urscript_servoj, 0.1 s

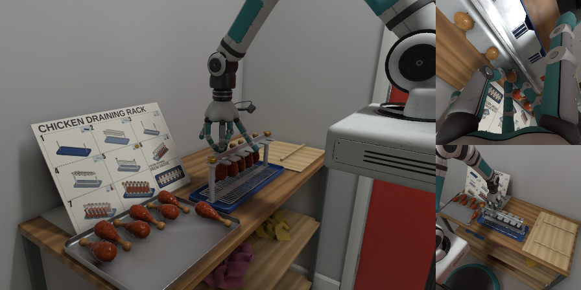R joints 0 32 112 0 36 -92, 548 3 933, 0 0 -100, -4 100 0, 15, tips 0 -16 147, 104 -34 137, 10 15 148, -8 10 146, -105 -34 136. Torso joints 745. Base. Camera 0 747 1234, 57 -76 -30, -79 -61 2
servoj([-0.0057, 0.5570, 1.9634, -0.0043, 0.6213, -1.6041])
rq_move(231)
set_thumb([0.000, -0.016, 0.147])
set_index([0.104, -0.034, 0.137])
set_middle([0.010, 0.015, 0.148])
set_ring([-0.008, 0.010, 0.146])
set_little([-0.105, -0.034, 0.136])
set_torso([0.745])
set_base([0.000, 0.000, 0.0000])

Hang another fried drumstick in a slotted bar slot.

rq_move(237)
set_thumb([0.000, -0.014, 0.147])
set_index([0.106, -0.035, 0.135])
set_middle([0.009, 0.012, 0.147])
set_little([-0.105, -0.035, 0.135])
set_base([0.000, 0.000, 0.0001])
